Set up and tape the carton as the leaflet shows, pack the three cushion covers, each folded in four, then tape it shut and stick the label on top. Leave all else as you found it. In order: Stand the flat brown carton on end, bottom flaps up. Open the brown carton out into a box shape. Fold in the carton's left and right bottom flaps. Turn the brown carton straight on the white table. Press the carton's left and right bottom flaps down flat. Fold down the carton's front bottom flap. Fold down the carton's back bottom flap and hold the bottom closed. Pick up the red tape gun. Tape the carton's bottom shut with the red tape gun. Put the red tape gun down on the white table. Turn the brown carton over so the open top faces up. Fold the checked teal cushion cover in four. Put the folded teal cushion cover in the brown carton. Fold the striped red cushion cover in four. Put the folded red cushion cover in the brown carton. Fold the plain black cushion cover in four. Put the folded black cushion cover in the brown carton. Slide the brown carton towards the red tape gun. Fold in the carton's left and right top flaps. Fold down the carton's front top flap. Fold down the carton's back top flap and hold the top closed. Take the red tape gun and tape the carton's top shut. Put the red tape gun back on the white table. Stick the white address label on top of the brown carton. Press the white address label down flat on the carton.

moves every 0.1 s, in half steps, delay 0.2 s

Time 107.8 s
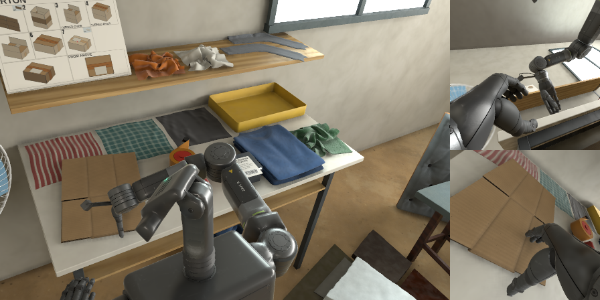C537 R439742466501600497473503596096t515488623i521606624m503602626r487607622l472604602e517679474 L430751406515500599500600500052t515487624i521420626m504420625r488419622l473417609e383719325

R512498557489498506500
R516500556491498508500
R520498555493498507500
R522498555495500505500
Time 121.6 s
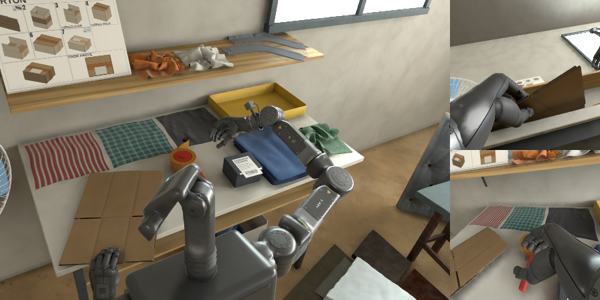C537 R513696524440571463448500585041t515519625i521575625m504575625r488575622l472578609e604686465 L442744434500500600515599500003t516464624i522447626m506446625r488446622l473447609e388733345

L491470496498512478500t504463480m499511494l500502499
L491472496498512478500
L487472498498512480500e487478496
Re504492497 L486472501498512480500
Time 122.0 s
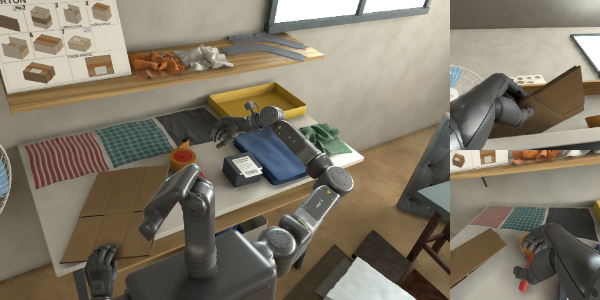C537 R513696524440571463448500585041t515519625i521575625m504575625r488575622l472578609e604686465 L441738433509501600529596497003t516464624i522447626m505446625r488447622l473448609e386729343

L484474501498512480500
L484474501498514480500
L484474501498514480500
L482476503496514480500
